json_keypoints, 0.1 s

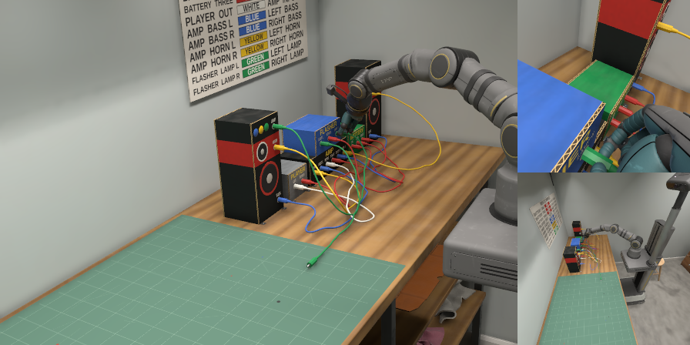R 636 -339 101, 47 19 -86, 4 -98 -20, 1, tips 15 29 89, 15 48 92, 5 38 53. Base. Camera -137 1224 664, 53 -77 -35, -84 -54 -7
{"arm": {"points": [580.3, -361.7, 204.8, 636.0, -328.5, 103.3, 636.8, -349.0, 99.1], "thumb": [15.0, 29.4, 89.4], "index": [15.4, 48.1, 92.3], "middle": [5.5, 37.7, 53.1]}, "base": [0.0, 0.0, 0.000]}

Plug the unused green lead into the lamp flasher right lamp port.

{"arm": {"points": [587.2, -359.2, 205.9, 643.2, -326.2, 104.5, 644.0, -345.8, 100.5], "thumb": [18.2, 43.1, 82.2], "index": [18.9, 33.3, 82.5], "middle": [5.4, 37.7, 53.0]}, "base": [0.1, 0.0, 0.000]}
